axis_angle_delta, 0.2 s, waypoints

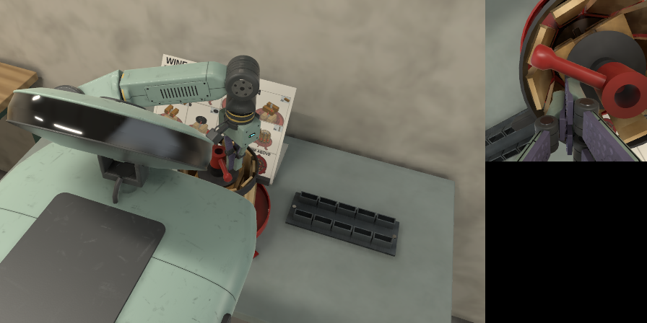R 522 -51 270, 0 1 -100, 51 86 1, 0. Base. Camera -214 -268 1068, 67 18 -72, 32 -95 6

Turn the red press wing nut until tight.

position: -3.6 4.5 -0.1; rotation: -0.60 0.79 0.07 0.6; gripper: 0.0
base: 0.0 0.0 0.0
